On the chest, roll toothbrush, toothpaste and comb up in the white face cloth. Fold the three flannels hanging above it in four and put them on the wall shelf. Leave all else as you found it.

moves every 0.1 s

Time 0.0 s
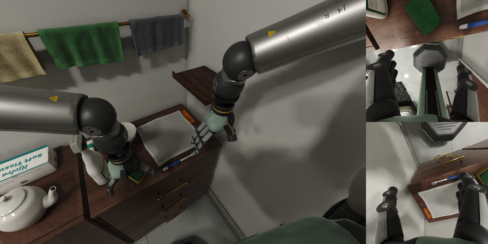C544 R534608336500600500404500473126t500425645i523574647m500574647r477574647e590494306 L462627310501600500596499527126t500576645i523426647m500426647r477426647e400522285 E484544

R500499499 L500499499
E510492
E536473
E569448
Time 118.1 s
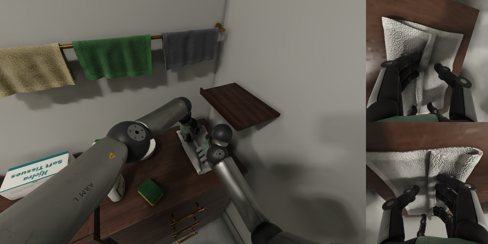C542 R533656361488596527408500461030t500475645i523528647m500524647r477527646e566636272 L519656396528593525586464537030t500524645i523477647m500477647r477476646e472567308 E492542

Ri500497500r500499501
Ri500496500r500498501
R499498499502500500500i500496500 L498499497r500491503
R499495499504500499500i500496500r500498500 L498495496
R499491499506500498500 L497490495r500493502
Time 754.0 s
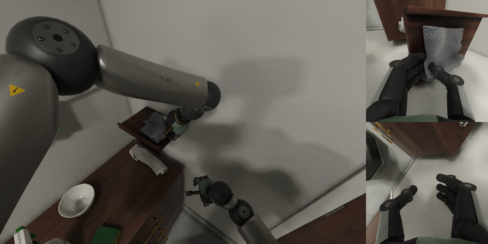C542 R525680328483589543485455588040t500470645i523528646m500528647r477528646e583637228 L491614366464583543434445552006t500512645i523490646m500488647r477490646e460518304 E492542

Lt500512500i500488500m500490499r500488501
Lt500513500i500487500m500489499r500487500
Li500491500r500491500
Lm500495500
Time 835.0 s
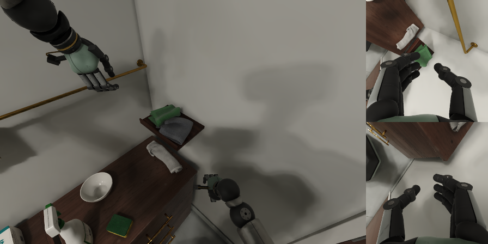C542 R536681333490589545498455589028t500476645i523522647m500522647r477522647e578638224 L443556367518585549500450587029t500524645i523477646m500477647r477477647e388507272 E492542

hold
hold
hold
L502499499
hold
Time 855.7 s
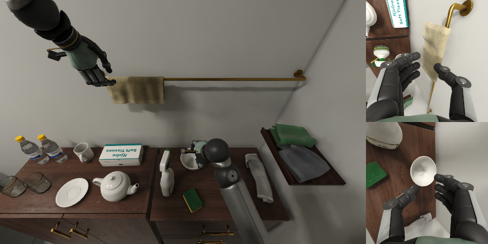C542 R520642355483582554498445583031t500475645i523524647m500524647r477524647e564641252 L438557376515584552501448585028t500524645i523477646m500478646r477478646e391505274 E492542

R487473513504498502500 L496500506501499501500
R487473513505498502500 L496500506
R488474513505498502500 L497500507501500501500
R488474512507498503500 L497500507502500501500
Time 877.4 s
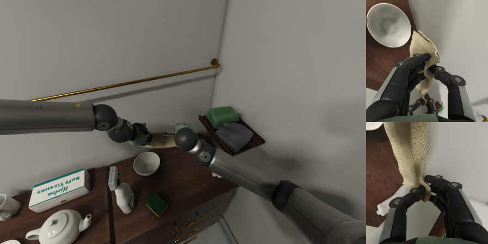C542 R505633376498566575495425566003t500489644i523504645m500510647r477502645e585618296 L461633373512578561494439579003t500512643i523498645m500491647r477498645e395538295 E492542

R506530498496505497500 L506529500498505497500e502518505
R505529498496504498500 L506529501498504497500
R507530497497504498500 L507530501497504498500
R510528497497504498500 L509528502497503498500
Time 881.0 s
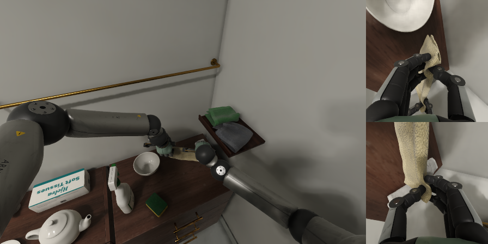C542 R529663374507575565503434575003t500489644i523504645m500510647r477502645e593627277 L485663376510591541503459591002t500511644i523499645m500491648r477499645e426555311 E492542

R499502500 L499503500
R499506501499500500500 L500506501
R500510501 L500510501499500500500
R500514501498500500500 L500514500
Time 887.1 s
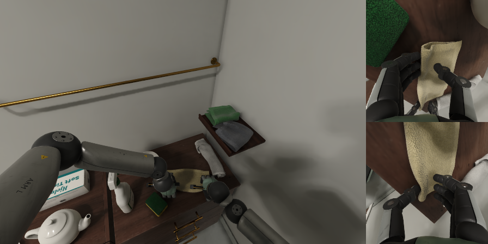C542 R534692337495588548503452588028t500476645i523522647m500522647r477522647e595635240 L489691339507594534503466594028t500524645i523478647m500478646r477478647e425576308 E492542

R499491495499499500500 L500485495497502501500
R498489496499499501500 L499484497497504501500
R497490495499498501500 L499485498496506502500
R497490495499497501500 L500485499496508502500
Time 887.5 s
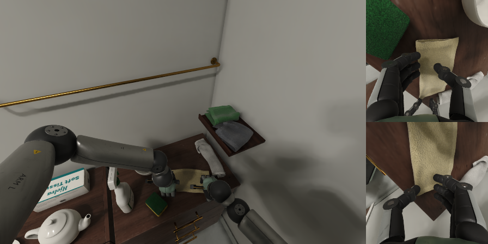C542 R533688336493588546502454589028t500476645i523522647m500522647r477522647e592635237 L489685338506596529510471595028t500524645i523478647m500478646r477478647e424571309 E492542

R498490496499497501500 L501485500496510501500
R498490495499497501500 L502486502495512501500
R498490495499497500500 L504487503495513501500
R497490495499497500500 L506489504496514500500
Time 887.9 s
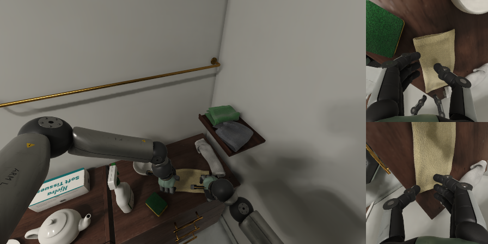C542 R532684334490589544498455589028t500476645i523522647m500522647r477522647e587637232 L490679339509597521527478594028t500524645i523478647m500478646r477478647e424565310 E492542

R497492494 L507492505497514500500
R497493494500498501500 L507494507498514500500
R498493496500497501500 L508496507499513500500
R498494496499498500500 L507498506499511500500
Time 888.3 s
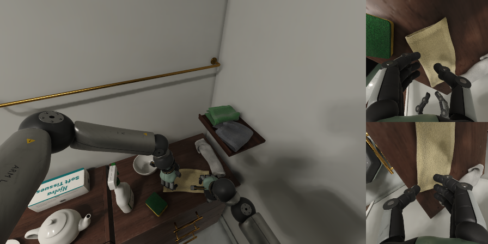C542 R531681332487589543495456590028t500476645i523522647m500522647r477522647e581638228 L494676342513598515546481587028t500524645i523478647m500478646r477478647e427562311 E492542

R498496497 L504499505500508500500
R499497498500499500500 L502499502
hold
hold
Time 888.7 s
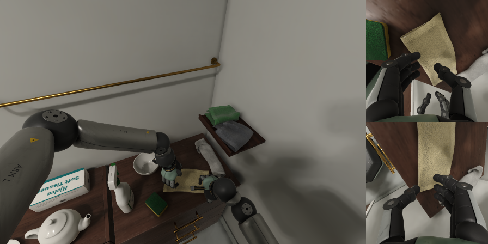C542 R531679331486589543494456590028t500476645i523522647m500522647r477522647e578638226 L495676343514598514552481583028t500524645i523478647m500478646r477478647e428562311 E492542

hold
hold
L498499499 B500500499
L497499499 B500500498
L496499499500499500500 B500500496
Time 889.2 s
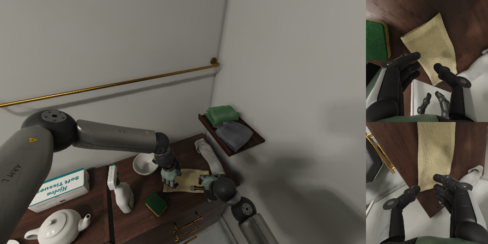C542 R531679331486589543494456590028t500476645i523522647m500522647r477522647e579638227 L495676343514598514552481583028t500524645i523478647m500478646r477478647e428561311 E492542

L494499499 B500500494
L493499498500498500500 B500500492
L492499498 B500500491
L490500498500498500500 B500500490
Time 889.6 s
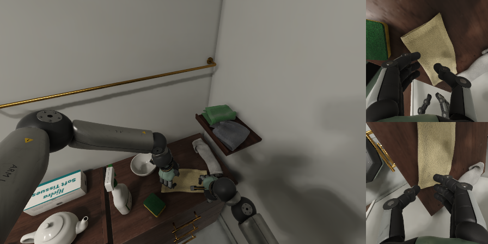C542 R531679331486589543494456590028t500476645i523522647m500522647r477522647e579638227 L492676343514598514550481584028t500524645i523478647m500478646r477478647e425561311 E492542

L489500497500497500500 B500500488
L488499497500497500500e491496498 B500500486
L487499497500497500500 B500500485
L485499496500497500500 B500500484
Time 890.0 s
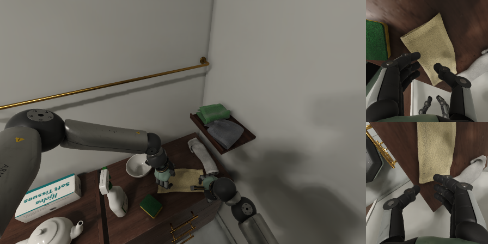C542 R531679331486589543494456590028t500476645i523522647m500522647r477522647e578638227 L487676342513598515546481587028t500524645i523478647m500478646r477478647e421560310 E492542

L484499496500497500500 B500500483
L484499496500496500500 B500500482
L483499496500496500500 B500500480
L482499495500496500500 B500500480
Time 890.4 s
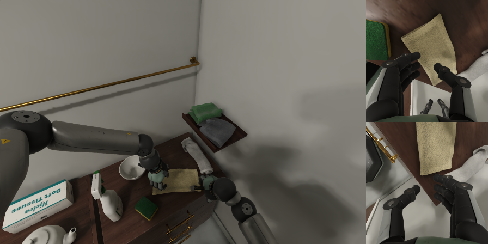C542 R531679331486589543494456590028t500476645i523522647m500522647r477522647e578638227 L479676341512598515541481589028t500524645i523478647m500478646r477478647e415559308 E492542

L482499495500496500500 B500500479
L481500494500495500500 B500500478
L481500493500495500500 B500500477
L480499493500496500500 B500500477
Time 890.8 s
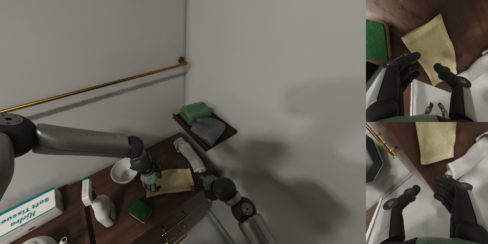C542 R531679331486589543494456590028t500476645i523522647m500522647r477522647e578638227 L471676339511598516535481592028t500524645i523478647m500478646r477478647e408559305 E492542

L480499493500496500500 B500500476
L480499492500495500500 B500500476
L481499492500495500500e484495492 B500500476
L480499492500495500500 B500500476
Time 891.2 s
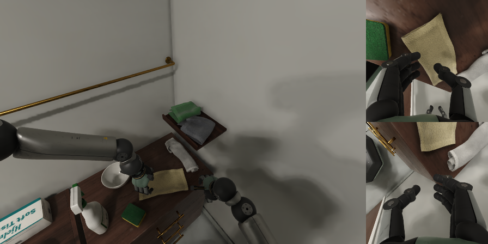C542 R531679331486589543494456590028t500476645i523522647m500522647r477522647e579638227 L462676336510598517529481594028t500524645i523478647m500478646r477478647e401558301 E492542

L480499491500495500500 B500500476
L480500490500495500500 B500500476
L481500490500495500500 B500500476
L482499491500495500500 B500500477
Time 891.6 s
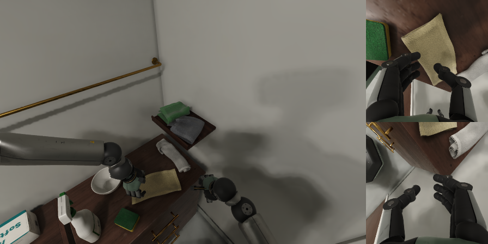C542 R531679331486589543494456590028t500476645i523522647m500522647r477522647e579638227 L453676333509598518521481596028t500524645i523478647m500478646r477478647e393558296 E492542

L483499491500496500500 B500500478
L483499490500496500500 B500500478
L484499490500496500500 B500500479
L485499491500496500500 B500500480
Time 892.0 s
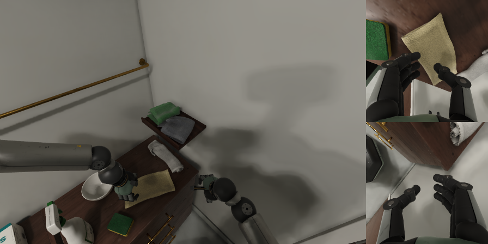C542 R531679332486589543494456590028t500476645i523522647m500522647r477522647e579638227 L446676329508598518515481597028t500524645i523478647m500478646r477478647e387558291 E492542

L486500490500496500500 B500500480
L487500491500496500500 B500500481
L488499492500496500500e492496493 B500500483
L489499492500497500500 B500500485
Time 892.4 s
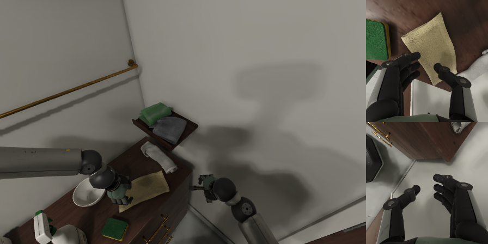C542 R531679332486589543494456590028t500476645i523522647m500522647r477522647e579638227 L439676325507598519509481598028t500524645i523478647m500478646r477478647e382557287 E492542

L490499492500497500500 B500500486
L491499492500497500500 B500500486
L492499493500498500500 B500500488
L493499494500498500500 B500500490
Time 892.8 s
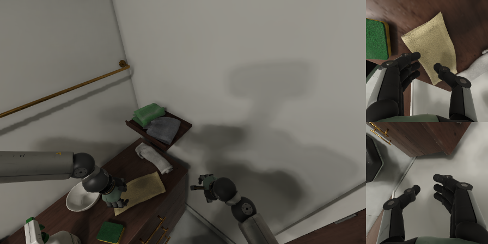C542 R531679332486589543494456590028t500476645i523522647m500522647r477522647e578638227 L435676323506598519505481598028t500524645i523478647m500478646r477478647e379556283 E492542

L494499495 B500500491
L495499496500499500500 B500500493
L497499497500499500500 B500500495
L499500497 B500500496
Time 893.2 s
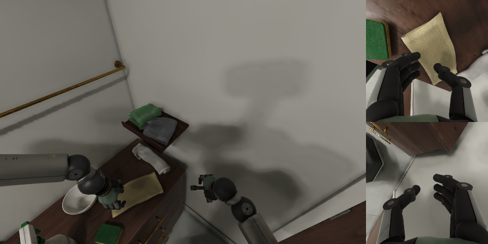C542 R531679332486589543494456590028t500476645i523522647m500522647r477522647e579638227 L433676321506598519503481598028t500524645i523478647m500478646r477478647e377556281 E492542

L500500498
L500499499
hold
hold
L502499501500503501500t500502500i500499500m500499500r500498500
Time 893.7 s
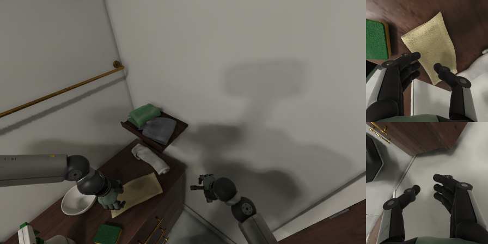C542 R531679332486589543494456590028t500476645i523522647m500522647r477522647e579638227 L432676321506598519503481598028t500524645i523478647m500478646r477478647e377556281 E492542

L503499503499507502500t500505500i500495500m500495500r500495500e502503504
L505500504498511503500t500508500i500492500m500492500r500492500e504508505
L506501505498513503500t500511500i500489500m500490500r500490500e506510506
L506502506498514504500t500512500i500489500m500489500r500489500e508508509
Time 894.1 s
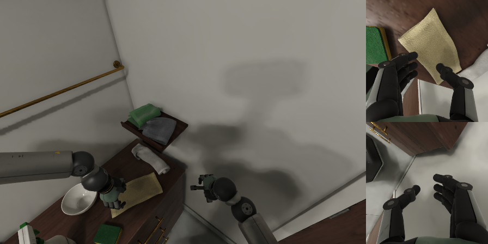C542 R531679332486589543494456590028t500476645i523522647m500522647r477522647e578638227 L434676323505599516518484597042t500530645i523471647m500471647r477471647e379559283 E492542

L506503507498515504500t500512500i500488500m500488500r500488500e509505511
L507503507498516503500
L506504506497516503500
L506504506498515503500
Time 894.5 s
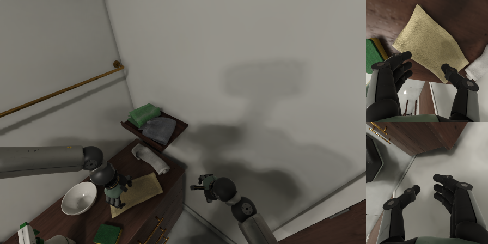C542 R531679332486589543494456590028t500476645i523522647m500522647r477522647e579638227 L436678326504599512539488591062t500541645i523460647m500460647r477460647e384560288 E492542

L506505506498515503500
L506506506497515503500
L506507506497516503500e513506511
L506507505498516502500e510510507
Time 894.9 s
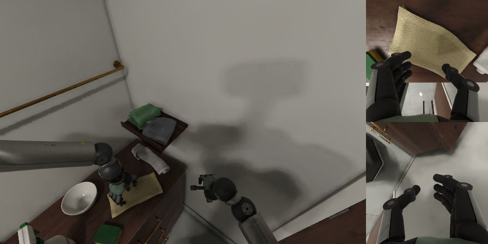C542 R531679331486589543494456590028t500476645i523522647m500522647r477522647e578638227 L439681329501600506562494578065t500542645i523459647m500459647r477459647e389561293 E492542

L506507506498515502500e514508510
L505507506497515502500e515504511
L506508505497516502500
L506509505497515502500e515509509
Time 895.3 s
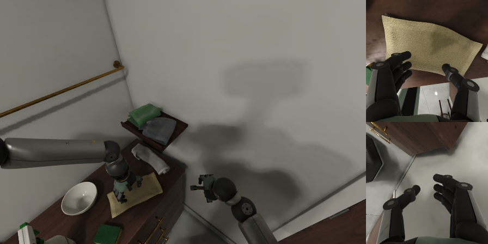C542 R531679331486589543494456590028t500476645i523522647m500522647r477522647e579638227 L441685331499600502579499561065t500542645i523459647m500459647r477459647e396564297 E492542

L506510505498514501500e512514506
L504512504498510501500e510513504
L502513502499506501500
L501513500
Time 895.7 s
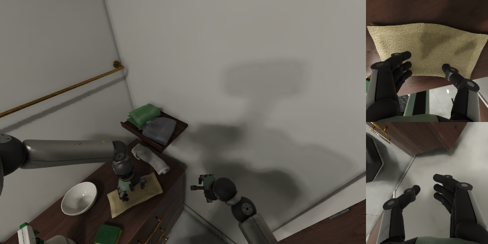C542 R531679331486589543494456590028t500476645i523522647m500522647r477522647e579638227 L443690333498600499588502548065t500542645i523459647m500459647r477459647e400569299 E492542

L500513499500501500500
L501511499
L501508499
L500505499
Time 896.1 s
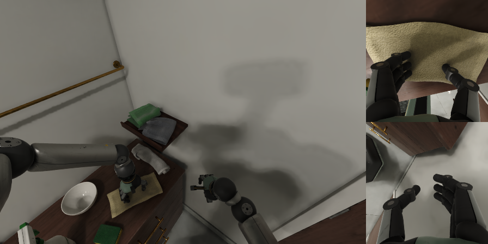C542 R531679331486589543494456590028t500476645i523522647m500522647r477522647e579638227 L443695333498600499588502547065t500542645i523459647m500459647r477459647e402572300 E492542

L500503499
L500503499t500501500
L500504499
hold
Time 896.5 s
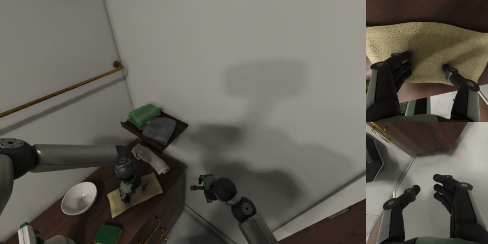C542 R531679332486589543494456590028t500476645i523522647m500522647r477522647e578638227 L443696334498600499588502547065t500542645i523459647m500459646r477459647e402573300 E492542

Li500500499
Lt500502500r500500499
hold
Lt500499501i500502500m500502500r500502500
Lt500495500i500505500m500505500r500505500
Lt500491500i500509500m500509500r500509500
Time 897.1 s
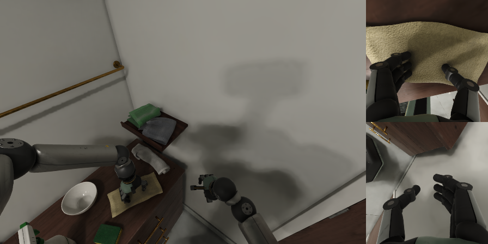C542 R531679332486589543494456590028t500476645i523522647m500522647r477522647e578638227 L443696334498600499588502547062t500541645i523460646m500461646r477461646e402573300 E492542

Lt500488500i500511500m500511500r500511500
Lt500488500i500512500m500512500r500512500
Lt500488500i500511500m500512500r500512500
Lt500488500i500511500m500512500r500512500
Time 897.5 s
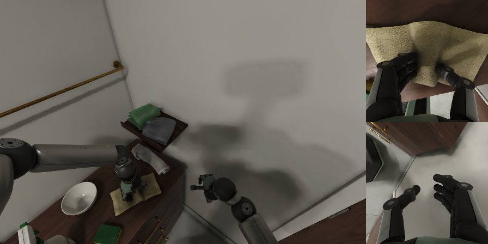C542 R531679332486589543494456590028t500476645i523522647m500522647r477522647e578638227 L443696334498600499588502547039t500530645i523473646m500473647r477473646e402573300 E492542

Lt500488500i500511500m500512500r500511500
Lt500488500i500511500m500512500r500511500
Lt500488500i500511500m500511500r500511500
Lt500490500i500504500m500505500r500505500
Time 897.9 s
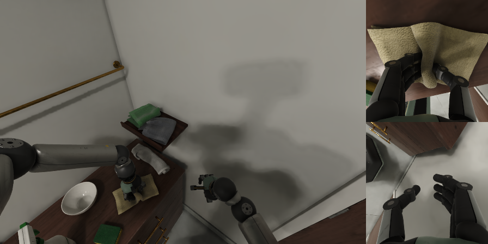C542 R531679332486589543494456590028t500476645i523522647m500522647r477522647e578638227 L443696334498600499588502547015t500519645i523485646m500486647r477485647e402573300 E492542

Lt500495500i500504500m500504500r500505500
Lt500497499i500501500r500501500
Lt500493497i500504499m500505498r500504499
Lt500489495i500506498m500507497r500506498
Lt500489496m500507498r500506498
hold
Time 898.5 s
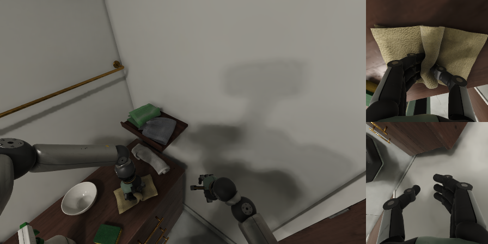C542 R531679332486589543494456590028t500476645i523522647m500522647r477522647e578638227 L443696334498600499588502547010t500515644i523489645m500488646r477488646e402573300 E492542

hold
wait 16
L499499498
L499495498
L500489498501500499500
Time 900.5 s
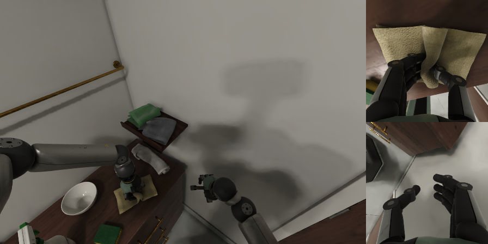C542 R531679332486589543494456590028t500476645i523522647m500522647r477522647e578638227 L443695333498600499588502547009t500514644i523490645m500487647r477489646e402572300 E492542

L500484498m500507498r500503499
L500482499
L500481499500500499500r500503499
L500481499
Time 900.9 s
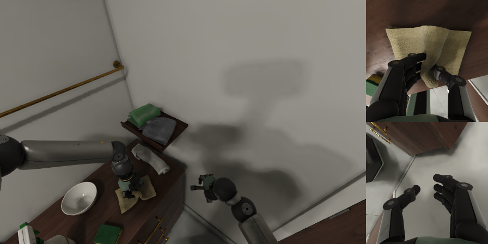C542 R531679331486589543494456590028t500476645i523522647m500522647r477522647e578638227 L443688333499600500588501547009t500514644i523490645m500487647r477490645e398568299 E492542

L500481499500500499500
L500482499
L500482499501500499500
L500482499i500502500
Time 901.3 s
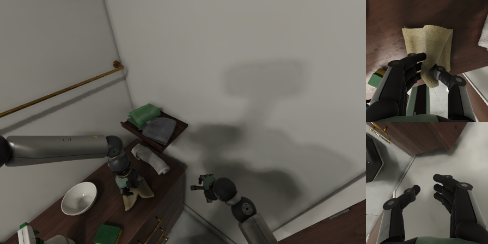C542 R531679331486589543494456590028t500476645i523522647m500522647r477522647e578638227 L443680333501600501588499547009t500514644i523490645m500487647r477490645e395563297 E492542

L499481500
L499482499500500499500t500491496
L499482499i500502499
L498482499501499499500
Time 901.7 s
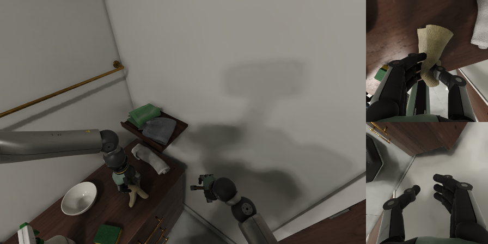C542 R531679331486589543494456590028t500476645i523522647m500522647r477522647e578638227 L442672333502600501588498547009t500514644i523491645m500487647r477490645e392559295 E492542

L499481499501499498500i500502499
L499482499
L498482499501500498500e493488494
L498482500502499497500
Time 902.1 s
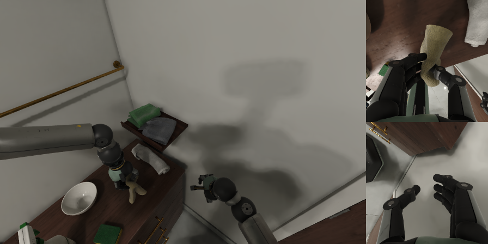C542 R531679331486589543494456590028t500476645i523522647m500522647r477522647e579638227 L442665334505600503588495548009t500514644i523491645m500487647r477491645e388554293 E492542

L497482500501499497500
L497482500501498497500
L497483500502497496500
L497482500503497496500
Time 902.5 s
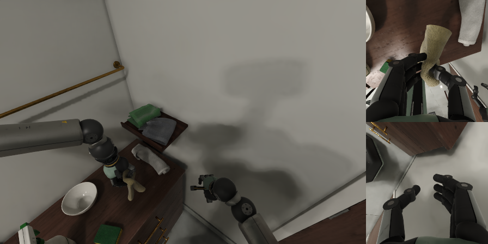C542 R531680331486589543494456590028t500476645i523522647m500522647r477522647e579638227 L440657334510599505586489550009t500514644i523491645m500487647r477491645e383551288 E492542

L496483500502498496500
L497486500502498496500
L499490500501498497500
L500495500
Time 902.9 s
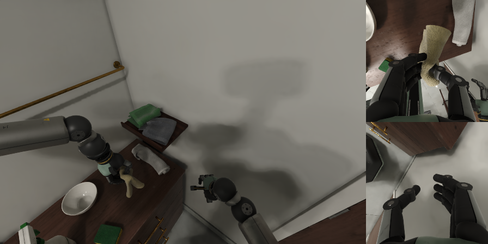C542 R531679332486589543494456590028t500476645i523522647m500522647r477522647e579638227 L439651335515599508583483552009t500514644i523491645m500487647r477491645e379549283 E492542

L500498500
L500499499501500500500
hold
hold
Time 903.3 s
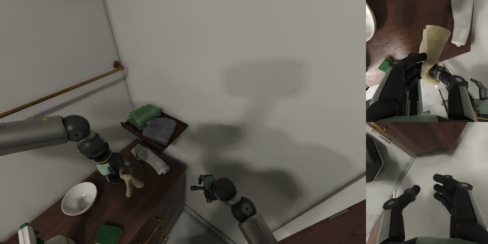C542 R531680331486589543494456590028t500476645i523522647m500522647r477522647e579638227 L439651335515598509583483553009t500514644i523491645m500487647r477491645e378549282 E492542

hold
hold
L502499499
L503499499
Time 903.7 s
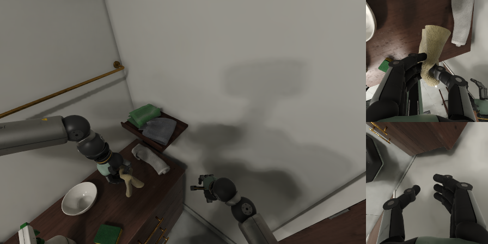C542 R531679332486589543494456590028t500476645i523522647m500522647r477522647e579638227 L439651335515598509583483552009t500514644i523491645m500487647r477491645e379549283 E492542

hold
hold
hold
hold
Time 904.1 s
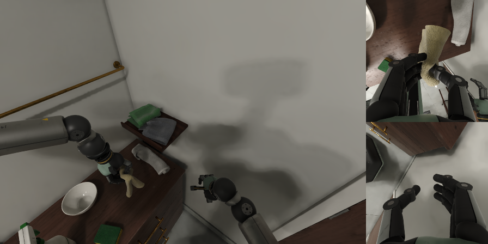C542 R531679332486589543494456590028t500476645i523522647m500522647r477522647e579638227 L439651335515598509583483552009t500514644i523491645m500487647r477491645e379549283 E492542

hold
hold
hold
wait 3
L500493499501499499500
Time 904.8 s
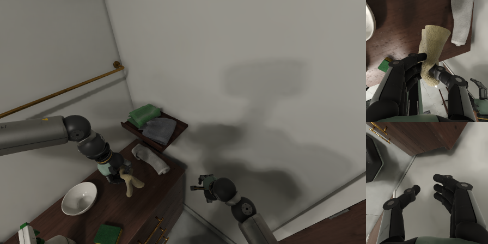C542 R531679331486589543494456590028t500476645i523522647m500522647r477522647e579638227 L439651335515598509583482553009t500514644i523491645m500487647r477491645e379549283 E492542

L499485500502497497500
L498478501502495496500
L497473501503494495500
L497470501503493495500
